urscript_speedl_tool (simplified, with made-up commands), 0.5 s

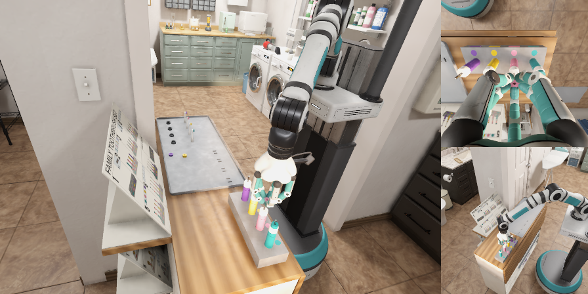R 172 469 505, 0 100 0, -60 0 -80, 15, tips 0 -15 147, 14 -4 147, 9 13 147, -9 13 147, -14 -5 146. Base. Camera 632, 5 53 85, 100 -9 0

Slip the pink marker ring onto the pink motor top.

speedl(in_tool([-0.001, 0.001, 0.008, 0.00, 0.00, 0.00]), a=5)
rq_move(255)
set_thumb([0.000, 0.000, 0.000])
set_index([0.000, 0.000, 0.000])
set_middle([0.000, 0.000, 0.000])
set_ring([0.000, 0.000, 0.000])
set_little([0.000, 0.000, 0.000])
set_base([0.000, 0.000, 0.000])
